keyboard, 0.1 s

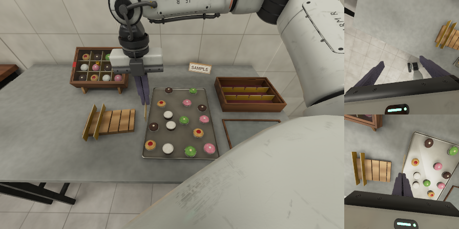R -91 324 344, -1 100 -1, 100 1 9, 2. L -470 209 108, 0 100 0, 83 0 55, 128. Head -33 49. Camera 411, 0 76 65, 100 0 0

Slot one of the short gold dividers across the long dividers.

R> d28 r2 w6 e1 x2
